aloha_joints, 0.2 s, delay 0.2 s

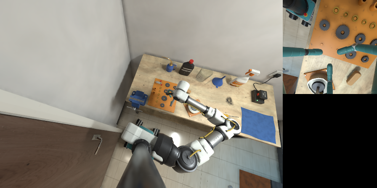R joints 71 41 -84 128 74 -94 86, 442 -88 109, 0 0 -100, 100 -1 0, 42, tips 0 -27 167, 24 13 168, -24 14 167. Torso joints 496. Base. Camera 26 17 1095, 32 17 -93, 46 -89 -1
[1.234, 0.711, -1.460, 2.234, 1.297, -1.647, 1.505, 0.24, 0.000, -0.027, 0.167, 0.024, 0.013, 0.168, -0.024, 0.014, 0.167, 0.496, 0.000, 0.000, 0.000]

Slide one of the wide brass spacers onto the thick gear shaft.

[1.172, 0.476, -1.536, 2.183, 1.194, -1.655, 1.801, 0.24, 0.000, -0.027, 0.167, 0.023, 0.013, 0.167, -0.024, 0.014, 0.167, 0.496, 0.000, 0.000, 0.000]
